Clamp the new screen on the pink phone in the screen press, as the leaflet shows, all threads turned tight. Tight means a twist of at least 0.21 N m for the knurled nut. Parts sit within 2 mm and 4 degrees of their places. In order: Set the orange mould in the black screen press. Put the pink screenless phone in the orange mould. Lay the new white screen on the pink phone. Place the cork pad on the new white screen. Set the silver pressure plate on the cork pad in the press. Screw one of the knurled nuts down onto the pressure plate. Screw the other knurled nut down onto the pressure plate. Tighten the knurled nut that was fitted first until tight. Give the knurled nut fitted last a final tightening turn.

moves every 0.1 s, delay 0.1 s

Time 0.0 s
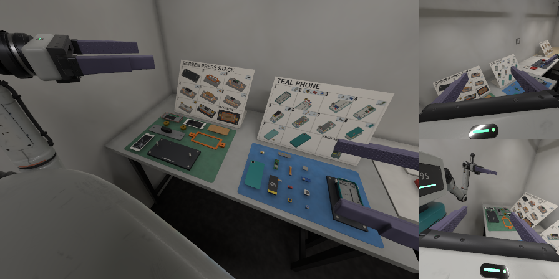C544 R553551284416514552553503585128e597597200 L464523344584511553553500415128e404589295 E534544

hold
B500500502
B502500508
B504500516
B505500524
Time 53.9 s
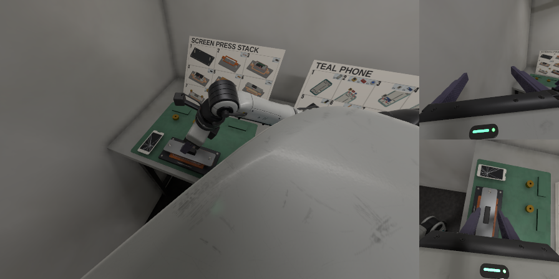C554 R483609325459589519537497593050e578580322 L382519221469511595595500531128e414586151 E458552

hold
hold
R500507499499500500480
R500513498
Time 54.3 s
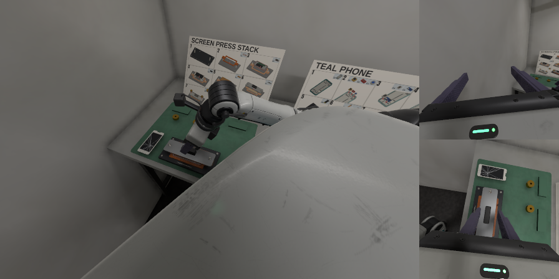C554 R483609325459589519537498593050e578580322 L382519221469511595595500531128e414586151 E458552

R500515499499501500500
R500514499
R500509499
hold
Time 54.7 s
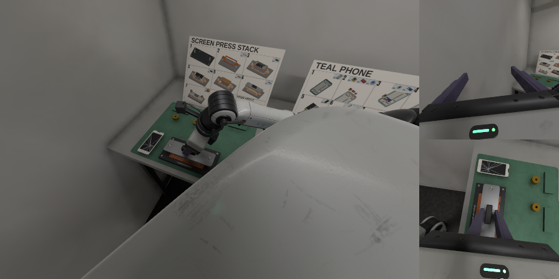C554 R483616324459590518538499593030e580581319 L382519221469511595595500531128e414586151 E458552

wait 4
R500500501500500500470
hold
R500500500
hold
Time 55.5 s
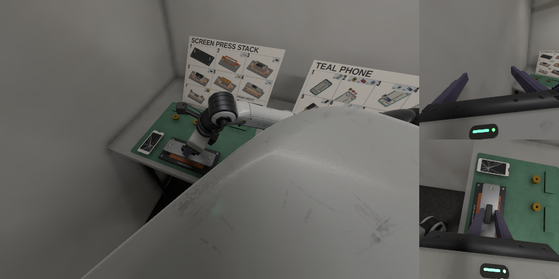C554 R483616325459590518538499593030e581581319 L382519221469511595595500531128e414586151 E458552

hold
hold
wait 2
R500493501
R500487501
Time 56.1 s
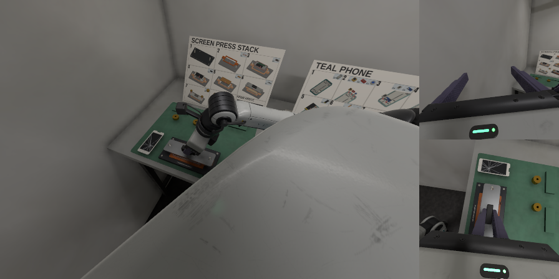C554 R483616324459590517537499593017e581581319 L382520221469511595595500531128e414586151 E458552

R500483501
R501483502
R503485505
R507488508
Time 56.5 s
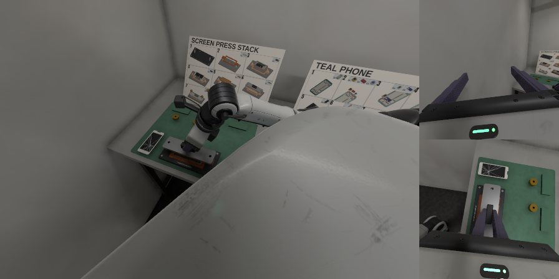C554 R483610325459590517538499593017e579580321 L382519221469511595595500531128e414586151 E458552

R515493516
R522497523
R521498522
R515499517
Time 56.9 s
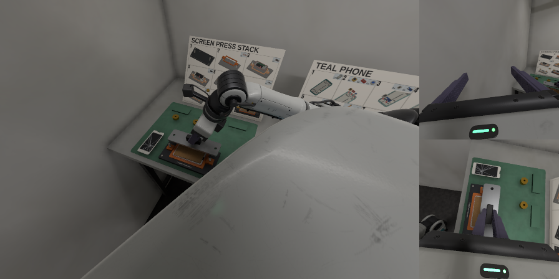C554 R489607331459590517538499593017e587573322 L382519221469511595595500531128e414586151 E458552

R508499509501500500500
hold
hold
R500500500
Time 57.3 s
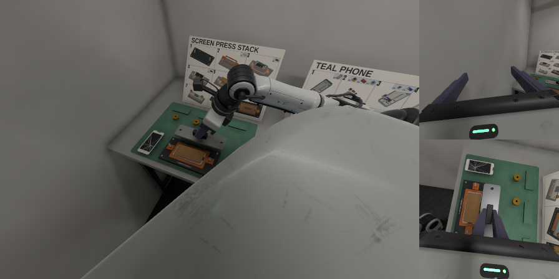C554 R493607336459589518538499593017e593568321 L382519221469511595595500531128e414586151 E458552

R500500500
hold
R499499498
R493499492
R486500484
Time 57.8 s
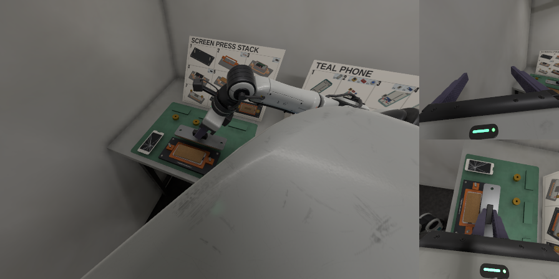C554 R493607335459589518538499593017e592569321 L382519221469511595595500531128e414586151 E458552

R479500478
R477500474
R483504481
R492509490
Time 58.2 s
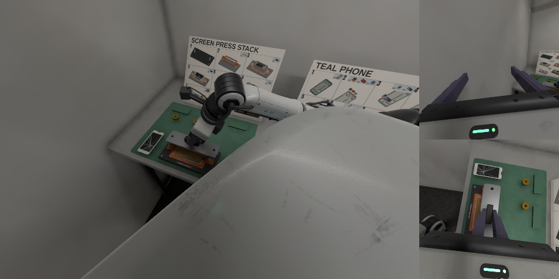C554 R484607325459589518538498593017e579578322 L382520221469511594595500531128e414586151 E458552

R498507496
R500502499
R500500500
hold
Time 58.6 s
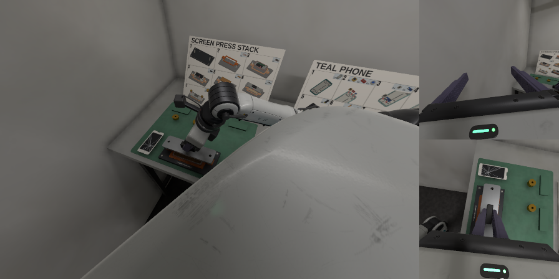C554 R483610324459589518538499593017e579579322 L382519221469511595595500531128e414586151 E458552

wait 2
R500501500
R499502499
R500503499
R500504500
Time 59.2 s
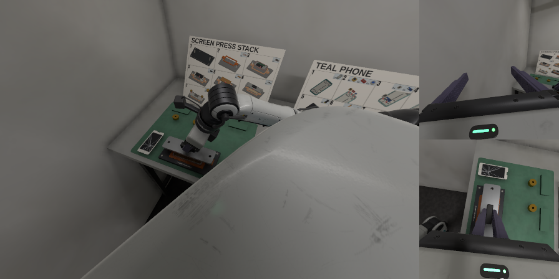C554 R483611324459589518538499593017e579580321 L382519221469511595595500531128e414586151 E458552

R500505500
R500505500
R500505500
R500505500
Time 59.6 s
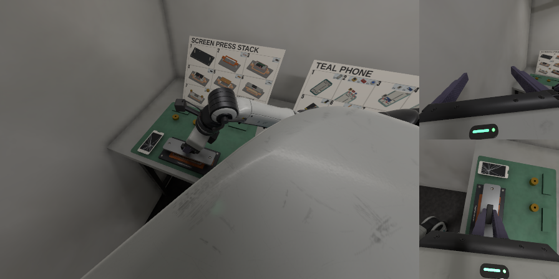C554 R483614324459589518538499593017e580580320 L382519221469511595595500531128e414586151 E458552

R501505500
R501504500
R500504500
hold
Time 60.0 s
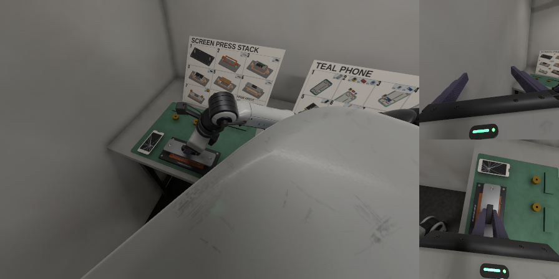C554 R483616324459589518537499593017e581580320 L382519221469511595595500531128e414586151 E458552

R500499500
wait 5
R500499500500500500512
R500500500
hold
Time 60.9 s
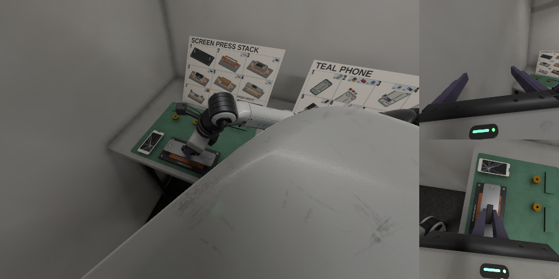C554 R483616324459590518538499593017e581580320 L382519221469511595595500531128e414586151 E458552

hold
hold
hold
R500499500500500500521
R500490500
